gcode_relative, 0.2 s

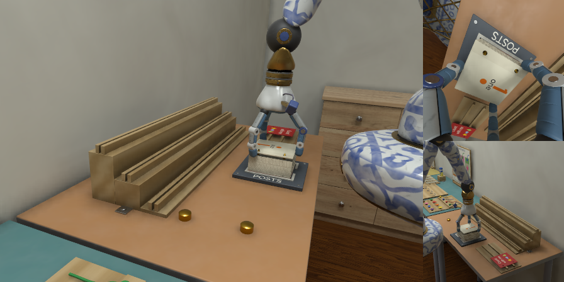R 386 2 67, 0 0 -100, 100 1 0, 112, tips 0 -65 147, 55 30 147, -56 31 146. Base. Camera 277 701 301, 34 -89 -31, -93 -37 5

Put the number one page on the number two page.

G91 G1 X-0.4 Y0.0 Z-2.7 A0.0 B0.0 C0.0 S97.2
